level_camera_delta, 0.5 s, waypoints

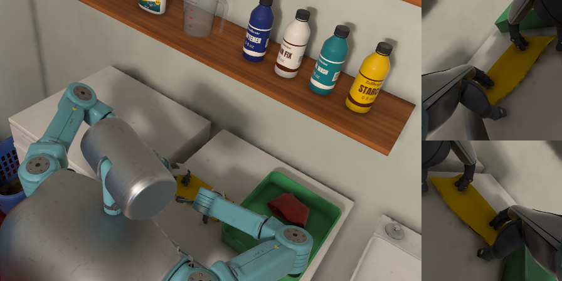R 156 1115 870, 3 100 6, 46 -6 89, 62, tips 15 9 124, 21 85 125, 4 86 125. L 33 1115 963, 4 100 4, -73 6 -68, 61, tips 15 -9 125, 21 -85 126, 4 -85 125. Base. Camera 1982, 9 67 74, 99 -14 0

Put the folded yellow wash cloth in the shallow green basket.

R503502504500500500486t500507500i500492500m500492500 L503501504500500500486t500492499i500508500m500508500 B500500500
